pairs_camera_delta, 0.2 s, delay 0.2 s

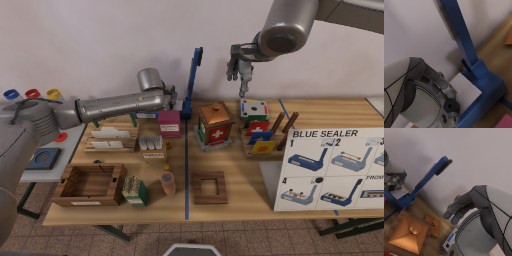R 136 -133 538, 0 63 77, -15 -77 63, 64, tips 12 11 134, 26 91 135, 7 91 136, -11 43 71. L -104 -106 828, -1 64 77, -25 74 -62, 18, tips 16 -34 134, 26 -70 135, 6 -68 134, -11 -43 68. Base. Head 2 50. Camera 655, 0 -64 -77

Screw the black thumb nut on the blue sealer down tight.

R: position x=+0 y=+0 z=+0 rotation rx=+0.0 ry=+0.0 rz=+0.0 grip=+1 thumb thumb_x=+0 thumb_y=-1 thumb_z=+0 index index_x=+0 index_y=+0 index_z=+0 middle middle_x=+0 middle_y=+0 middle_z=+0 ring ring_x=+0 ring_y=+0 ring_z=-1 | L: position x=-1 y=-1 z=+1 rotation rx=-0.6 ry=+27.0 rz=+31.7 grip=-15 thumb thumb_x=+1 thumb_y=-18 thumb_z=-6 index index_x=-2 index_y=+13 index_z=-3 middle middle_x=+0 middle_y=+7 middle_z=-3 ring ring_x=+0 ring_y=-1 ring_z=-5 | base forward=+0 left=+0 turn_left=+0.0
